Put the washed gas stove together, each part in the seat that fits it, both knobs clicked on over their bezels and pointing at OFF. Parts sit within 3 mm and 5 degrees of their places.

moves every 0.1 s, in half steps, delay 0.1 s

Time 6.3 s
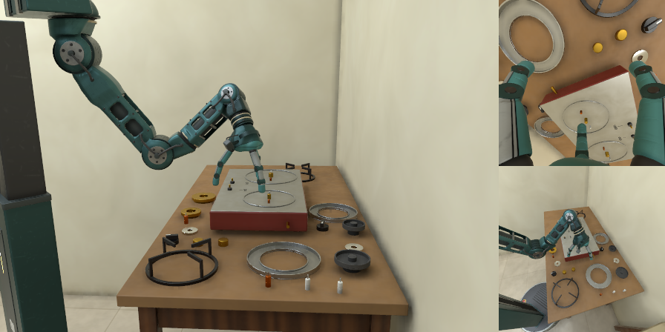C514 R498581554500600500443500582148t500416653i573542653m427542653e435562561

B491499569
B492499563
R502500499 B493499557
B494499549
B495499542
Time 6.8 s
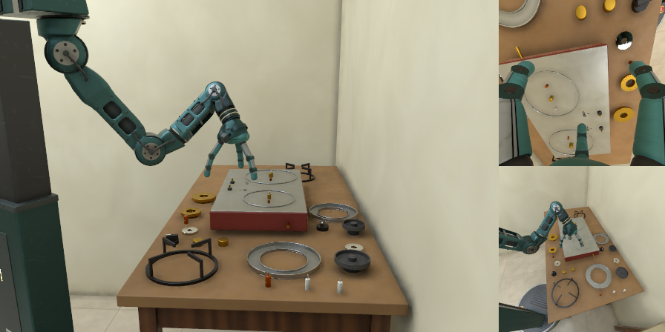C514 R489581579500600500426500567148t500416653i573542653m427542653e426562572

R501500497 B496500533
B497500523
B498500513
hold
R502500499 B503500495
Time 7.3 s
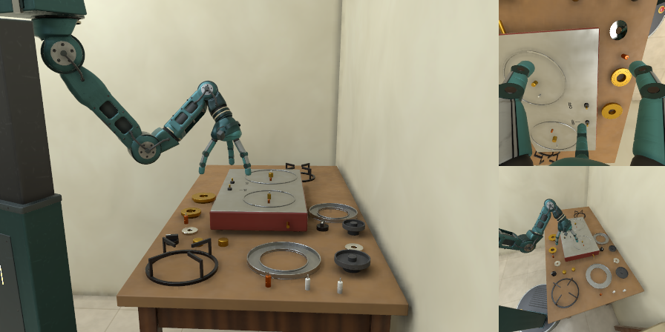C514 R484581587500600500421500561148t500416653i573542653m427542653e422562575

B508500485
B514499474
R503502501500502500500 B518499466
B523499458
B527499451
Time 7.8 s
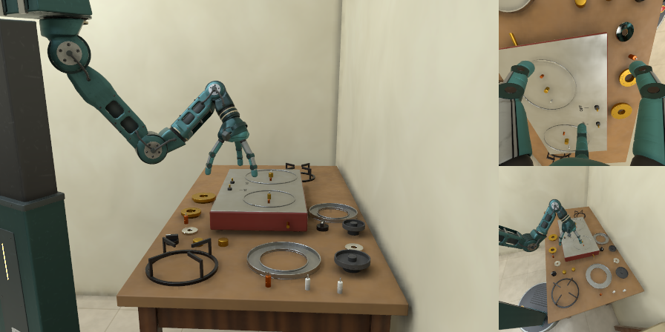C514 R493581580500600500428500570148t500416653i573542653m427542653e430562575

B532498443
B535498436
B537497431
B539497427
R501500497 B542497424
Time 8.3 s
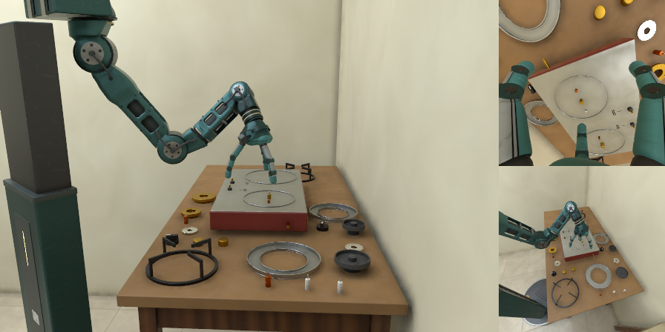C514 R511581564500600500448500585148t500416653i573542653m427542653e449562574

R501500497 B543497421
B544496418
B544496418
B543496420
B541497423
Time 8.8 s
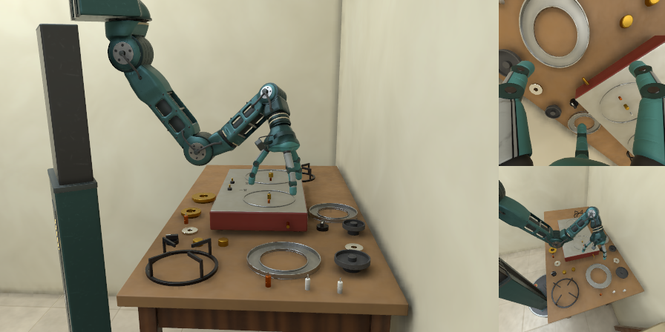C514 R528581535500600500478500598148t500416653i573542653m427542653e470562567

B540497425
B539497429
B535497434
B532497441
B528498448
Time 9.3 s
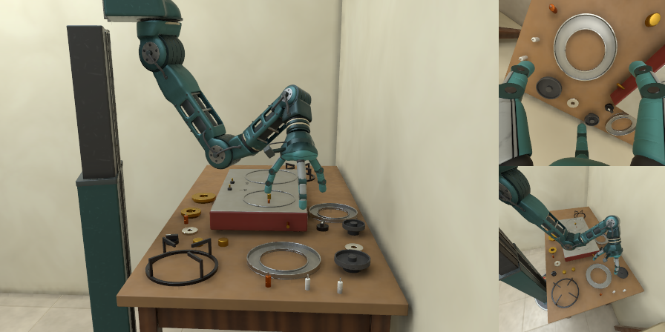C514 R534581513500600500502500600148t500416653i573542653m427542653e486562555

B524498457
R498500501 B519498465
B515499474
B510499483
R499498503 B505499491
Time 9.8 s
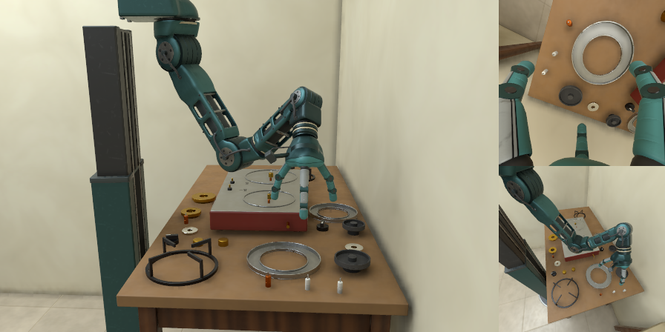C514 R535581501500600500514500599148t500416653i573542653m427542653e493562549

hold
hold
hold
hold
hold
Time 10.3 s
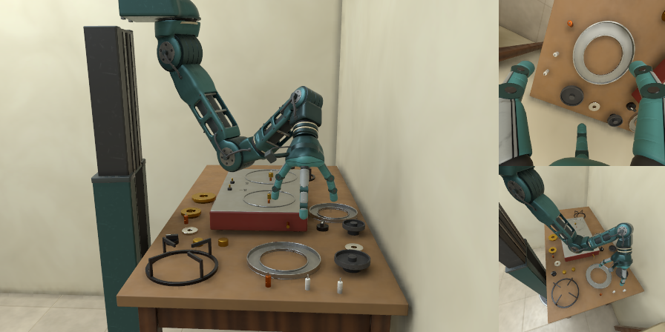C514 R535581501500600500514500599148t500416653i573542653m427542653e494562549

hold
hold
hold
Rt500499500 B500500500
Rt500494497i505503497m495503497
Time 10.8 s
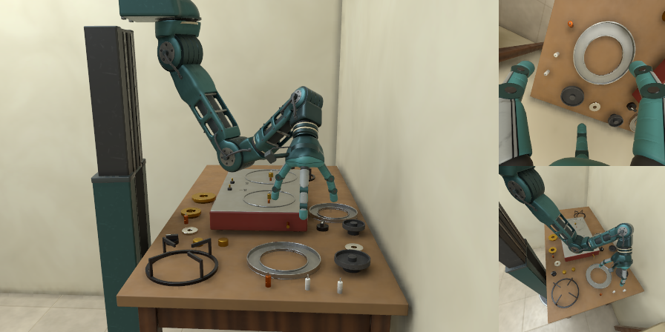C514 R535581501500600500514500599148t500416653i573542653m427542653e494562549

Rt500486491i513507492m487507492
Rt500479486i519511488m481511488
Rt500481486i518510487m482510487
Rt500489490
hold
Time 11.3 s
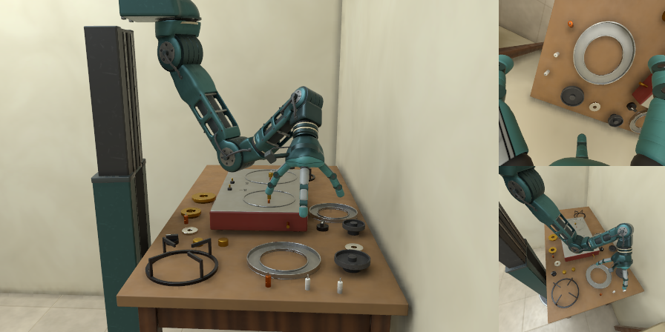C514 R535581501500600500514500599148t500393637i593553639m407553639e494562549

hold
hold
R493518509
R487538517
R481560527
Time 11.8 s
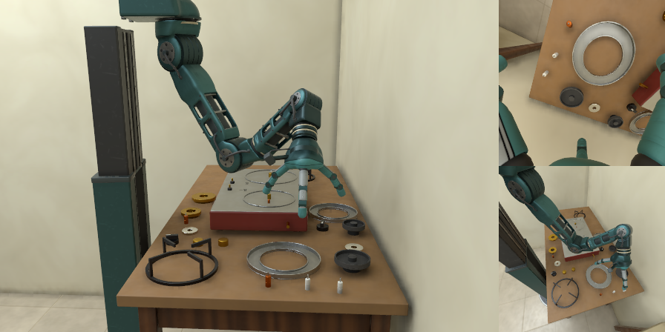C514 R534585502500600500514500599148t500392635i595555637m405555637e491564551

R477576532
R475586536500498500500
R473590537
R474588534
R477584532
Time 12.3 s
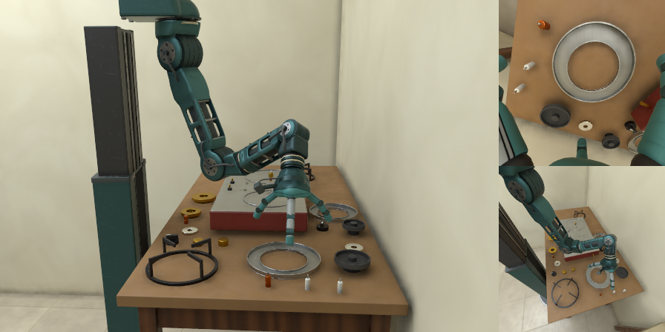C514 R527609512500600500514500599148t500392635i595555637m405555637e477573562

R483568526
R487550517
R493526509
hold
R500500500
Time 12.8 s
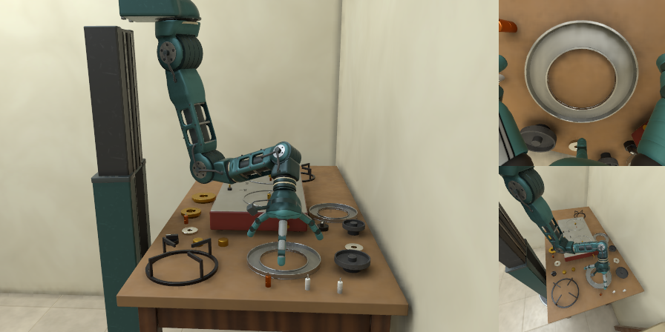C514 R524618515500600500514500599148t500392635i595555637m405555637e472575566

hold
R500504500
R500518500
R497534499t500502503i497498502m503498502
R497542499500498500500t500504505i495497503m505497503
R500538500t500505505
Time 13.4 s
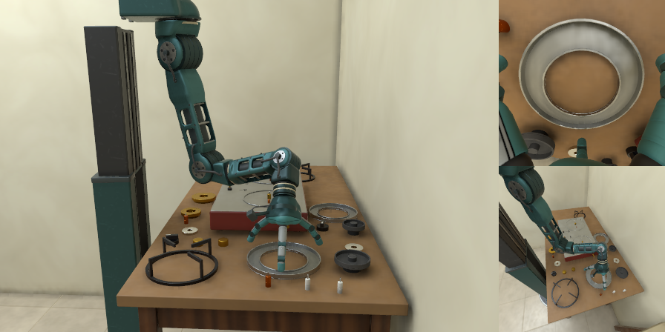C514 R524626515500600500513500599148t500395638i591553639m409553639e470576567

R502522499t500505504i496497502m504497502
Rt500501501i500500499m500500499
R500502500t500506503i493496505m507496505
Rt500512506i485492509m514492509
Rt500517508i479488512m521488512
Ri478487511m521488511
R500500500
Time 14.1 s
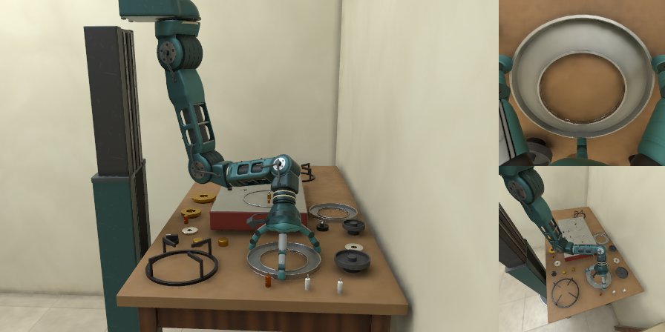C514 R524627515500600500513500599148t500397640i590552640m410552640e470576567

R500480500i479488511
R499456503
R502432515497496499500
R501422532498488501500
R498426559500478500500
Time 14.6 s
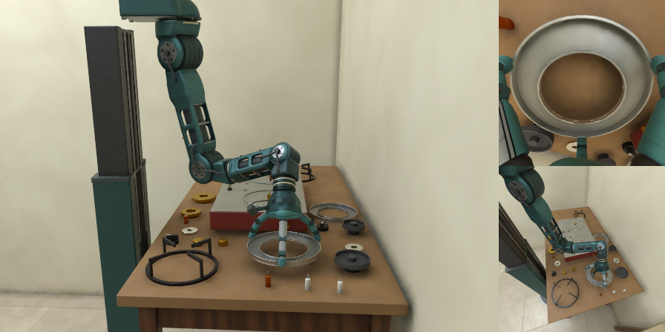C514 R524612520500600499507501600148t500397640i589552640m410552640e471576567

R498438583500472500500
R500450598501466502500
R500460605501462502500
R500470605503462501500
R500474605503462501500
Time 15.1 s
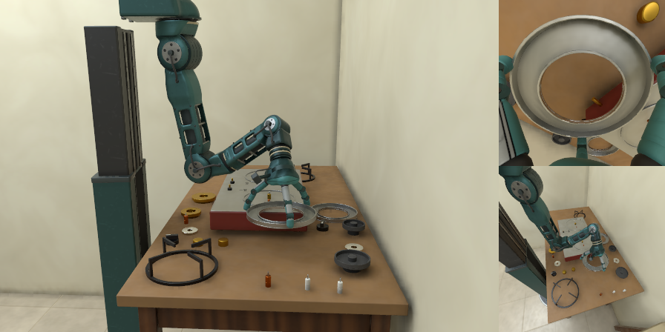C514 R524602543500600499478501598148t500397640i589552640m410552640e465577574

R501478607503462501500
R499482608501462502500
R500484605500462500500
R500486605502462499500
R500490605503462501500
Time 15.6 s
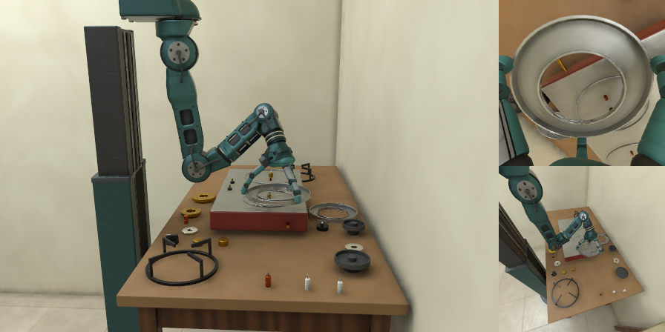C514 R524596571500600499446501584148t500397640i589552640m410552640e461578579

R500492605503462501500
R501494604503462501500
R502494606503462501500
R501496607503462501500
R502498608503464501500
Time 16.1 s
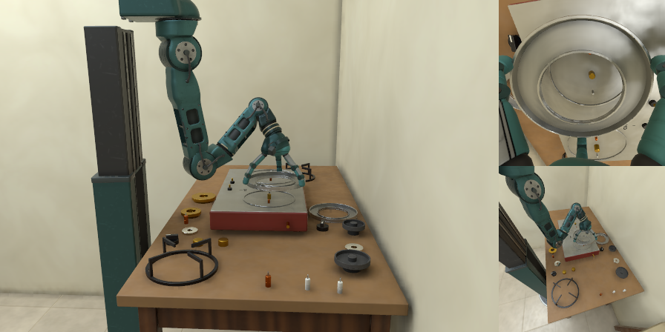C514 R524595602500600499418500558148t500397640i589552640m410552640e464577584

R501500611502470499500
R500502614500476500500
R500506614501478502500
R501508616503480501500
R500512614502480499500
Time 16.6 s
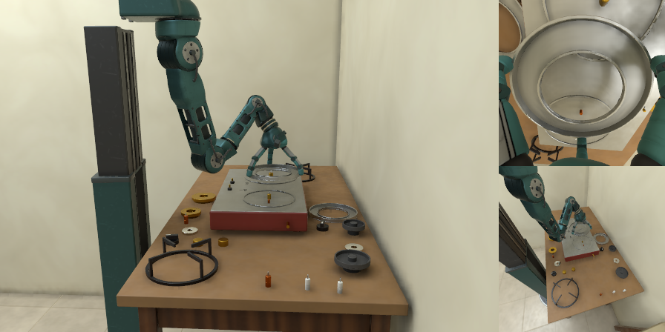C514 R524596629500600499408500540148t500397640i589552640m410552640e470574596

R501516611502480499500
R501524607503482501500t500514507i478488511m520489511
R501530599503484501500
R500536574502486499500
R500536547502492499500
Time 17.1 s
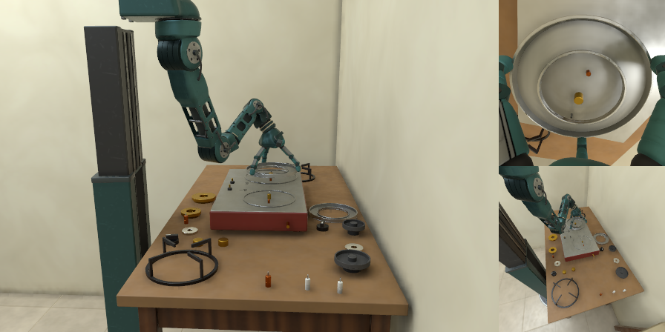C514 R524603655500600499403500525148t500397640i589552640m410552641e473569609

R500524519
R500506504
R502498499502498499500
Ri478488511m520490510
R500500500
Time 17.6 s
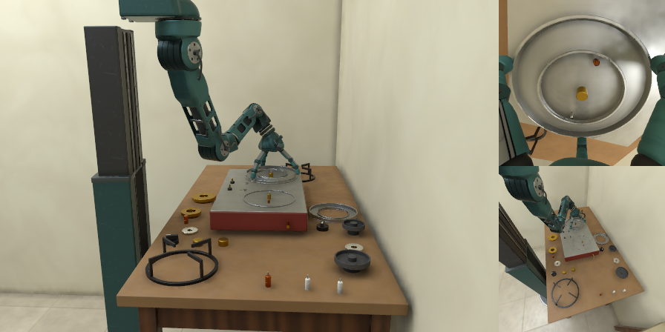C514 R524606658500600500403500523148t500397640i589552640m410552641e473569609

hold
R498504501
R498506501
R500508500
R500508500
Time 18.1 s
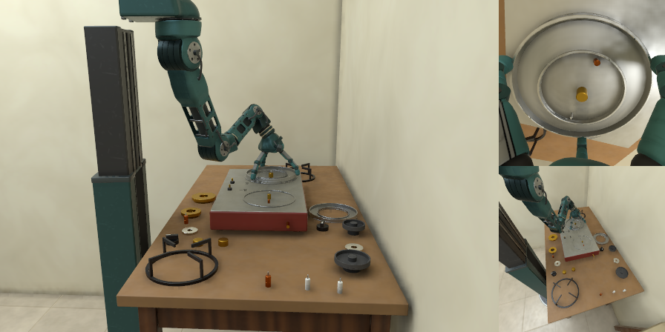C514 R524607658500600500403500523148t500397640i589552640m410552641e473569609

R500508500
R500506500
R500504500
Ri477488511m520490510
Ri477488511m520490510
Ri477488511m520490510
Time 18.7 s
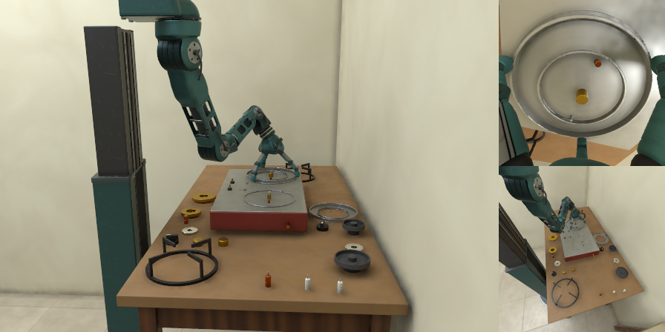C514 R524608658500600500403500523148t500396640i591552640m409552640e473569609

Rt500511505i483491509m515493508
Rt500504502i495497504m505498503
Rt500499500i501500500m499500500
R499500498t500499499i501501500m499501500
Rt500498498i501501499m498501499
R500500500500500500500t500498497i502501499m498501499
R500498500t500497497i503502498
R502480499t500497497
R506464494
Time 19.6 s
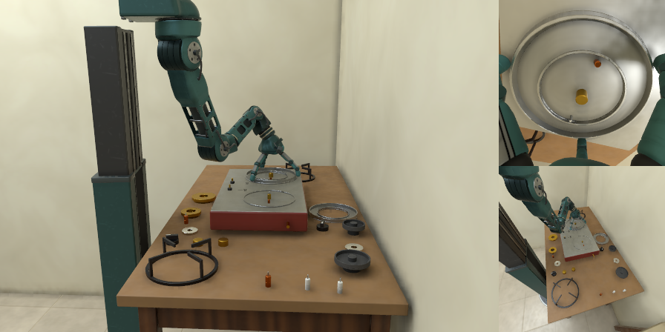C514 R524608658500600500403500523148t500393636i594554638m406554638e473569609

R518458480500502500500t500499499m499500499
R532462464500504500500t500503504i497498502m502499501
R551470444500508500500t500509508i492495505m507496504
R563480430500508500500t500501501i498499501m501499501
R570490421498508501500t500506503i492495506m508495506
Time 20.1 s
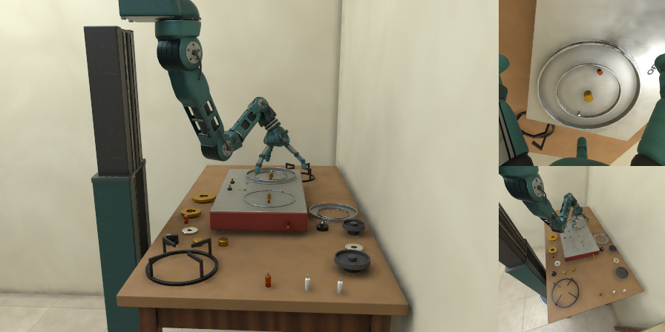C514 R534598647500600500404500527148t500397641i590552641m410552640e478569607

R571498420498508501500t500504503i498499502m503498502
R571502420499508498500t500503503i497498502
R570506421499508498500t500502502i497498501m502499501
R570510421499510498500i493496504m505497503
R571514423500510500500t500507503i486492507m514492507
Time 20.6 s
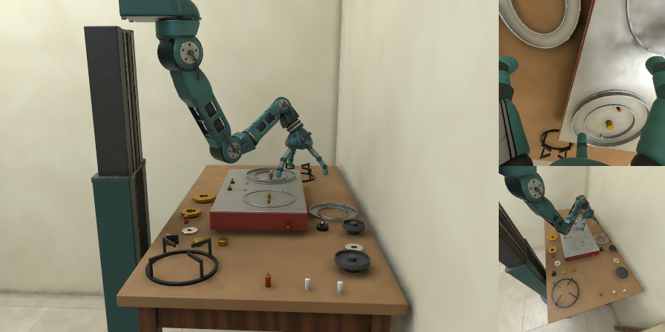C514 R551598628499600500406499534148t500400643i585549643m414550643e486568599

R571518423500508500500t500501500i500500501m501499501
R569522424499508498500t500506503i494497503m507496504
R564530427499508498500t500498500i507504497m494504497
R558536433499508498500
R543546451
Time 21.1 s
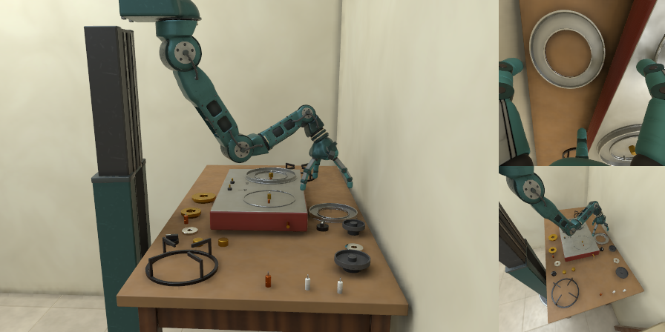C514 R569605608499600500409499541148t500404645i580546647m420546647e495565592

R525554471501502497500
R512554488
R503548498
R500530500
hold
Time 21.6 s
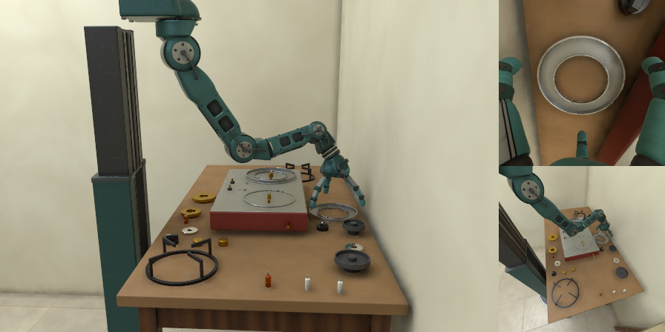C514 R574618602500600500410500543148t500402644i584549645m416548645e495566590

hold
hold
R500508500500506500500
R501518502500512500500t500505503i496497503m502499502
R501528502t500507504i494496504m504498503
